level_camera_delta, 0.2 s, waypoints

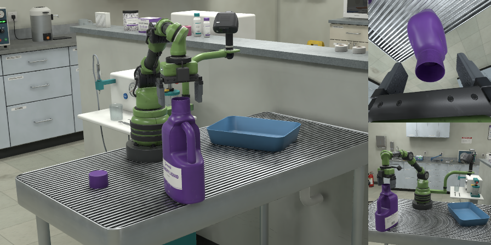R -22 367 1655, 1 100 0, 96 -1 27, 94. Camera 649, -1 25 97, 100 3 0

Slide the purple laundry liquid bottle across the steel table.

R501517496500500500500
